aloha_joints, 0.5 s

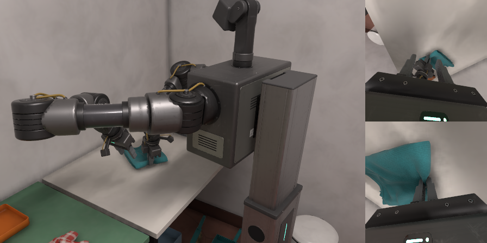R joints 85 -12 -119 85 -69 -16 119, 479 24 19, 24 -9 -97, -90 34 -26, 7. L joints 96 58 -106 135 -50 -4 85, 399 212 175, 10 -49 -87, 98 20 0, 50. Torso joints 746. Base. Camera -437 852 764, 60 -69 -40, -75 -66 1
[1.672, 1.019, -1.852, 2.361, -0.875, -0.066, 1.480, 0.46, 1.489, -0.210, -2.073, 1.488, -1.207, -0.271, 2.085, 0.07, 0.746, 0.000, 0.000, 0.000]

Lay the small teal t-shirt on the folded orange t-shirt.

[1.672, 1.019, -1.852, 2.361, -0.875, -0.066, 1.480, 0.46, 1.523, -0.198, -2.045, 1.506, -1.232, -0.240, 2.084, 0.02, 0.746, 0.000, 0.000, 0.000]
